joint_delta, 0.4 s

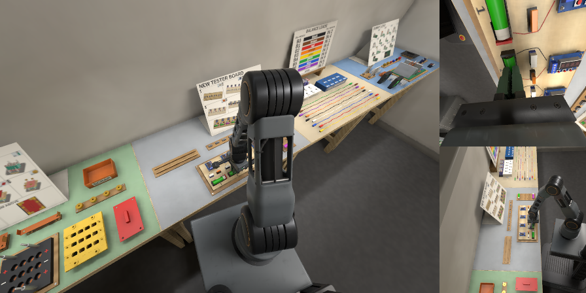R joints 11 27 137 0 16 -112, 358 -56 50, 0 0 -100, 98 21 0, 4. Torso joints 526. Base. Head -19 53. Camera 10 143 746, 57 -20 -80, -32 -95 0

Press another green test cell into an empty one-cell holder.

R500496502500501500505 B500500500
